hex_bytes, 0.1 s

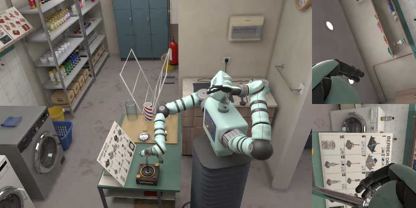R -138 1233 1181, -5 75 65, -100 0 -7, 23, tips 12 22 104, 21 57 106, 5 57 105. L 241 629 922, -71 21 -67, 68 44 -58, 81, tips 13 10 103, 18 -89 104, 3 -90 105. Base. Camera 2340, -3 57 82, 100 6 0

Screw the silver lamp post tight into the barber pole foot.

7F87F77FE7ED7D67F5B838008008008008008008008008007FD8027FC800800800000800800800800800800800800800800800800
